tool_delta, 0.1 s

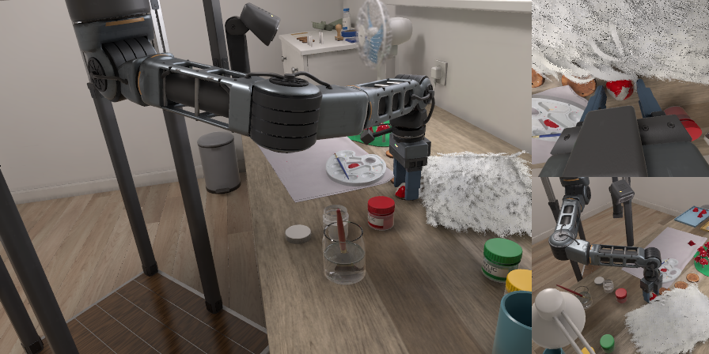R 275 448 830, 0 100 1, 8 1 -100, 56. Camera 469, -5 42 91, 99 11 0

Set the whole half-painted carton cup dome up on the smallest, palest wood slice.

R500499489
